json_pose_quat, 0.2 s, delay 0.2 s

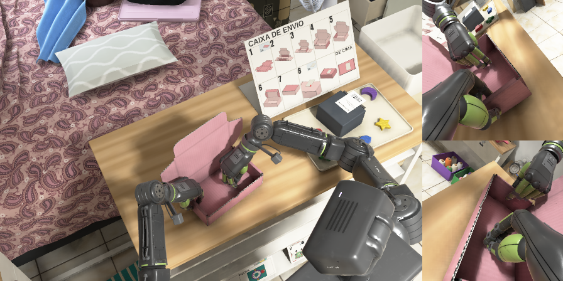R 505 -79 24, 0 3 -100, 9 100 3, 0, tips 15 49 122, 24 52 125, 5 50 124, -10 43 56, -22 42 51. L 517 77 41, 0 -8 -100, 3 100 -8, 0, tips 16 -36 123, 16 -55 123, 6 -45 62, -10 -43 56, -22 -42 51. Base. Camera -99 410 1347, 48 -33 -81, -62 -78 -5
{"right": {"position": [0.505, -0.079, 0.024], "rotation": [0.000, 0.045, 0.999, 0.016], "gripper": 0.000, "thumb": [0.015, 0.049, 0.122], "index": [0.024, 0.052, 0.125], "middle": [0.005, 0.050, 0.124], "ring": [-0.010, 0.043, 0.056], "little": [-0.022, 0.042, 0.051]}, "left": {"position": [0.517, 0.077, 0.041], "rotation": [0.001, -0.015, -0.999, 0.038], "gripper": 0.000, "thumb": [0.016, -0.036, 0.123], "index": [0.016, -0.055, 0.123], "middle": [0.006, -0.045, 0.062], "ring": [-0.010, -0.043, 0.056], "little": [-0.022, -0.042, 0.051]}, "base": [0.000, 0.000, 0.000]}

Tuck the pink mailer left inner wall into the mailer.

{"right": {"thumb": [0.017, 0.063, 0.116], "index": [0.021, 0.043, 0.121], "middle": [0.005, 0.043, 0.120], "ring": [-0.011, 0.043, 0.056]}, "left": {"position": [0.517, 0.077, 0.053], "thumb": [0.016, -0.034, 0.123], "index": [0.016, -0.057, 0.124], "middle": [0.006, -0.045, 0.063]}}
